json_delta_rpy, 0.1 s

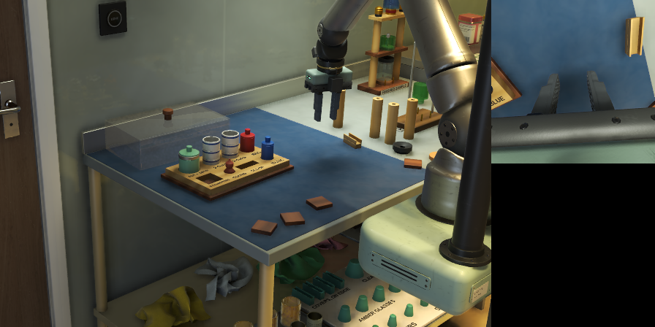R 555 -196 106, 3 -1 -100, -36 -93 0, 34. Camera -627 1219 738, 66 -64 -39, -68 -73 3

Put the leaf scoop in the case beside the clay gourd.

{"arm": {"position": {"x": -1.9, "y": -21.8, "z": -6.3}, "rotation": {"roll": 0.1, "pitch": 0.2, "yaw": 0.8}}}
